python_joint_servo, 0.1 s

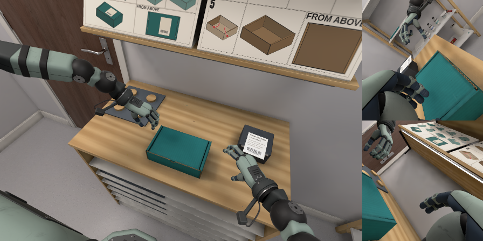R joints 86 96 65 115 -6 -21 -105, 451 -304 136, 43 45 -78, 62 49 62, 80, tips 13 -8 104, 20 82 105, 5 86 105, -9 33 56. L joints 109 32 58 99 17 -22 -94, 486 12 138, 2 -17 -98, -9 98 -17, 36, tips 12 -15 104, 17 -64 105, 4 -63 105, -10 -64 102. Torso joints 784. Base. Camera 139 -248 645, 62 23 -75, 37 -93 2
right.servo_j([1.494, 1.672, 1.137, 2.005, -0.109, -0.372, -1.832])
right.gripper.move(0.080)
right.move_thumb(0.013, -0.008, 0.104)
right.move_index(0.020, 0.082, 0.105)
right.move_middle(0.005, 0.086, 0.105)
right.move_ring(-0.009, 0.033, 0.056)
left.servo_j([1.897, 0.557, 1.005, 1.731, 0.301, -0.383, -1.648])
left.gripper.move(0.036)
left.move_thumb(0.012, -0.015, 0.104)
left.move_index(0.017, -0.064, 0.105)
left.move_middle(0.004, -0.063, 0.105)
left.move_ring(-0.010, -0.064, 0.102)
torso.move(0.784)
base.move(0.000, 0.000, 0.000)

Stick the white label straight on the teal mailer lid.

right.servo_j([1.456, 1.606, 1.037, 1.890, -0.365, -0.389, -1.680])
right.gripper.move(0.060)
right.move_thumb(0.013, 0.003, 0.104)
right.move_index(0.020, 0.070, 0.105)
right.move_middle(0.005, 0.075, 0.105)
left.gripper.move(0.035)
left.move_ring(-0.011, -0.064, 0.102)
